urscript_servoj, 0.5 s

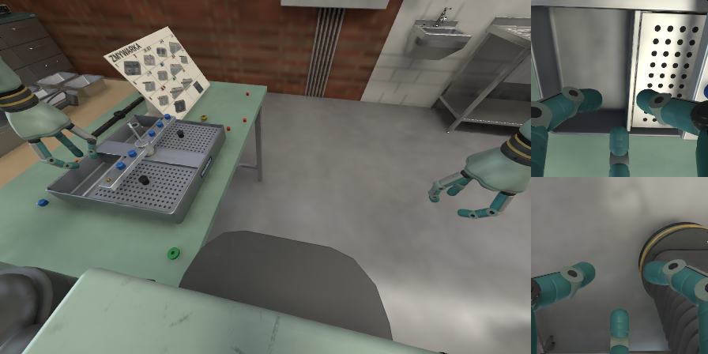R joints 111 70 -102 113 -119 115 34, 410 -381 103, 0 0 -100, -87 50 0, 48, tips 0 -32 147, 28 16 147, -28 16 147. L joints 89 90 -70 97 -142 140 -104, 338 577 132, 0 0 -100, 53 -85 0, 34, tips 0 25 146, 22 -13 146, -22 -13 147. Torso joints 292. Base. Camera 98 16 472, 62 12 -78, 20 -98 0
servoj([1.9293, 1.2239, -1.7718, 1.9808, -2.0755, 2.0156, 0.6017]) # right
rq_move(169) # right
set_thumb([0.000, -0.032, 0.147]) # right
set_index([0.028, 0.016, 0.147]) # right
set_middle([-0.028, 0.016, 0.147]) # right
servoj([1.5525, 1.5638, -1.2133, 1.6899, -2.4741, 2.4504, -1.8207]) # left
rq_move(194) # left
set_thumb([0.000, 0.025, 0.146]) # left
set_index([0.022, -0.013, 0.146]) # left
set_middle([-0.022, -0.013, 0.147]) # left
set_torso([0.292])
set_base([0.000, 0.000, 0.0000])

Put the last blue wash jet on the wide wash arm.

servoj([1.9283, 1.2221, -1.7723, 1.9787, -2.0756, 2.0152, 0.6013]) # right
rq_move(168) # right
set_middle([-0.029, 0.016, 0.147]) # right
servoj([1.4919, 1.7401, -1.2769, 1.4289, -2.3889, 2.2364, -1.7427]) # left
rq_move(193) # left
set_index([0.022, -0.013, 0.147]) # left
set_middle([-0.021, -0.012, 0.146]) # left
set_base([0.000, 0.000, 0.0001])
